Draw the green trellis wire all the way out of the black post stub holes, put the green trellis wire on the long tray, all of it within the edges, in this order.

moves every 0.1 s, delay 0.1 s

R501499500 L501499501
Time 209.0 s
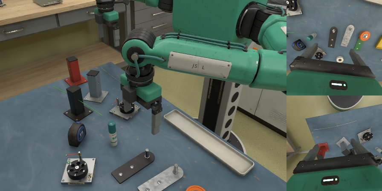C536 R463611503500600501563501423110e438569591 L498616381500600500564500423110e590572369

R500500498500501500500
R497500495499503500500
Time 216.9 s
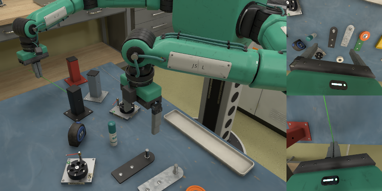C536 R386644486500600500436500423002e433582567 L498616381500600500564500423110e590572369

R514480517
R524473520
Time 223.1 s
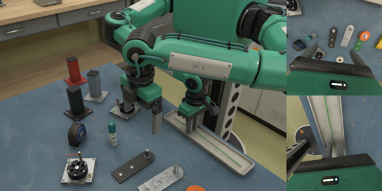C536 R542660418499600500422500437022e476587481 L498616381500600500564500423110e590571369

R500497502
R500491502
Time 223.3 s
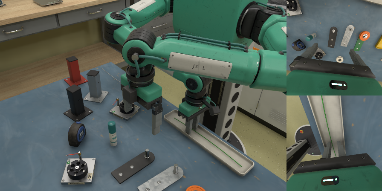C536 R542660418499600500422500437022e476587481 L498616381500600500564500423110e590571369

R500481502500500500503
R501469503
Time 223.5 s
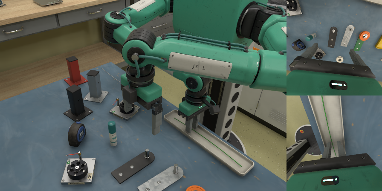C536 R542659418499600500422500437022e476586481 L498616381500600500564500423110e590572369

R502460506500500500528
R503456509
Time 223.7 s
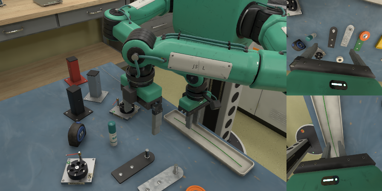C536 R542653418499600500422500437025e476583481 L498616381500600500564500423110e590572369

R504459510500500500523
R504466511
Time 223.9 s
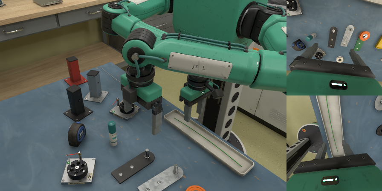C536 R543644420499600500422500437053e475577482 L498616381500600500564500423110e590571369

R503475510
R502484508
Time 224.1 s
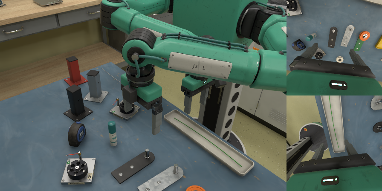C536 R544636422499600500422500437068e474573483 L498616381500600500564500423110e590572369

R502492505
R501497503
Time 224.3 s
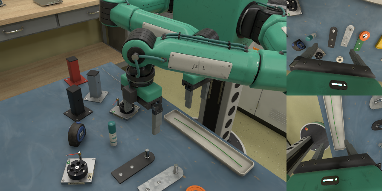C536 R544632423500600500422500437068e474571483 L498616381500600500564500423110e590572369

hold
hold
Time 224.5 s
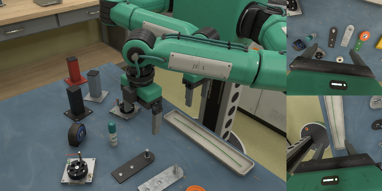C536 R544632424500600501422500437068e474571483 L498616381500600500564500423110e590572369

hold
hold
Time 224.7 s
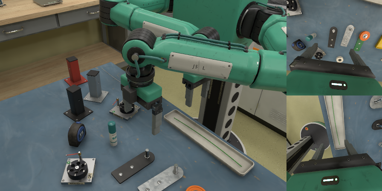C536 R544632424499600501422500437068e474571483 L498616381500600500564500423110e590572369

hold
hold
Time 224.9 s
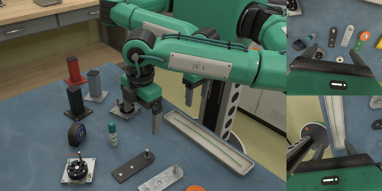C536 R544632424499600501422500437068e474571483 L498616381500600500564500423110e590572369

hold
hold
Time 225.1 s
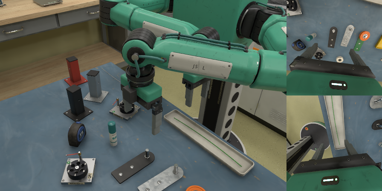C536 R544632424499600501422500437068e474571483 L498616381500600500564500423110e590572369

done
